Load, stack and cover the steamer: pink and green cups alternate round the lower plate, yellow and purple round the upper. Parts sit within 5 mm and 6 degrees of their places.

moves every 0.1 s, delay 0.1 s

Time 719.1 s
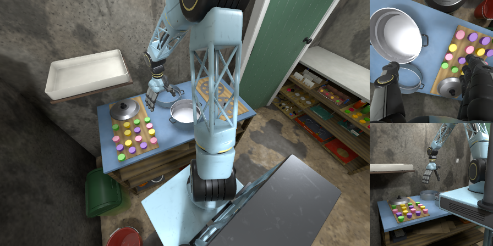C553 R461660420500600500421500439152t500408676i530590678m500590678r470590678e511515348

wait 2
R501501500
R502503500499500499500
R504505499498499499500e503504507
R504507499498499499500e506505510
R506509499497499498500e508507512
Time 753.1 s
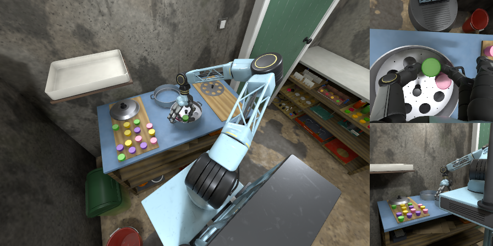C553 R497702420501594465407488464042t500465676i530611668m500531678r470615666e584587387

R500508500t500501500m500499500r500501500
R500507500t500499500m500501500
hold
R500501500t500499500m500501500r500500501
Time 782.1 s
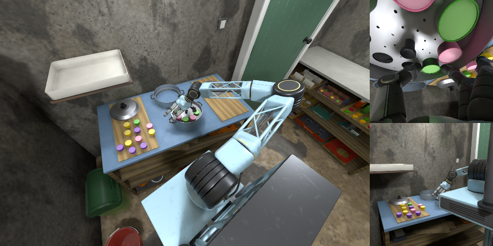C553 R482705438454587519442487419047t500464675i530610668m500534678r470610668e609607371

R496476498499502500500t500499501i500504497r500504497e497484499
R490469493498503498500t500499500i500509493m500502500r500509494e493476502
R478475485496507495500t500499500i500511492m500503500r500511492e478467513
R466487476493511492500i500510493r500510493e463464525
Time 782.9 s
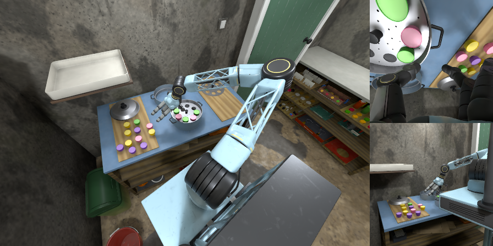C553 R466693427469594516426487435052t500461676i530622660m500536678r470623658e590588383

R456503471489514492500e443492530
R456505472489513493500e442499528
R454513479491511495500i500503497e444508527
R454522488494507497500e447516525
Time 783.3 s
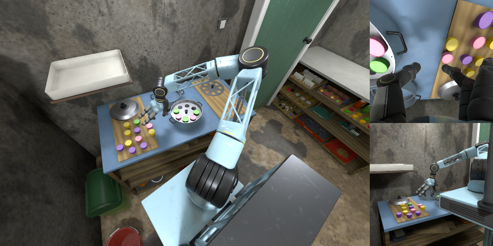C553 R448695415482598506413487453052t500461676i530621660m500537678r470624657e567584395

R459528496497503499500e456521521
R469527501e467522516
R482521502i500503497
R493515501
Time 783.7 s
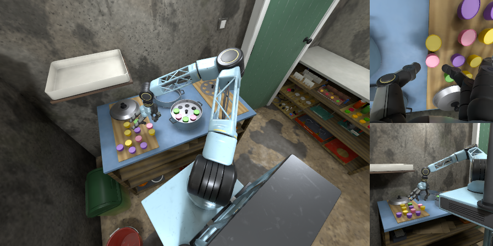C553 R432705412486599501409487460052t500461676i530620661m500537678r470624657e548591404

R498508500
R501504500i500503497
hold
Ri500503497
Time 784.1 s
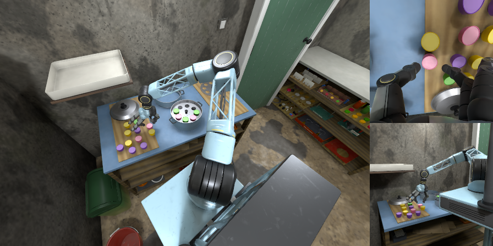C553 R430710412485599501410487459052t500461676i530619662m500537678r470624657e545594406

Ri500503497
Ri500503497
R500501500
R499505500i500505496
R499510501i500506495
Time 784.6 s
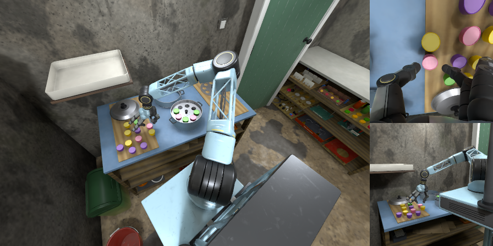C553 R430710412485599501410487459052t500461676i530615665m500537678r470624657e546594406

R499516501e497511503
R500519500t500502500i500507494m500498500e497512503
R500517500i500506495m500497499e497512503
R500512500t500504499i500502498m500495499r500495504e498508502
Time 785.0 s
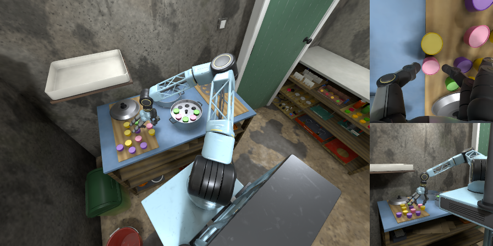C553 R430717412485599501410487459051t500462676i530621661m500536678r470624657e544597406

Rt500501500i500502498m500499500r500501500e499504501
R500502499t500503499i500500499m500496499r500498502
Rt500501500i500503498m500500501r500503498
Rt500503500i500499500m500496500r500499501
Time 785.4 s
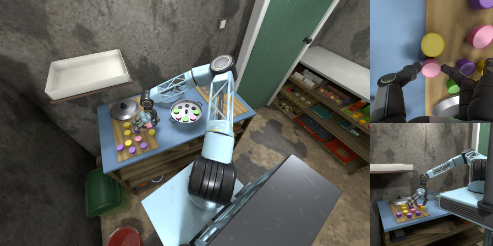C553 R430719412485599501410487459045t500464676i530623658m500532677r470623658e544599407

Ri500496504m500497500r500495504
R500496500t500503500i500494505m500496499
R500490500t500503499i500494505m500496499r500493506
R503478500i500493505r500493505e506487496
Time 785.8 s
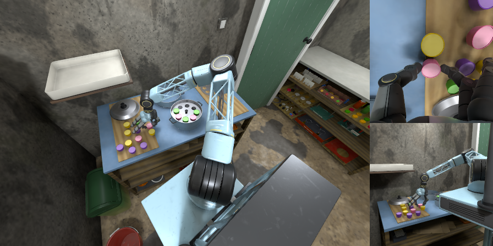C553 R430718412485599501410487459043t500465676i530619661m500531678r470619662e544599407

R507465499i500493505e512479492
R519459497r500498502e523473487
R535464495t500503500i500496503r500497502e537474482
R548471495e548475477
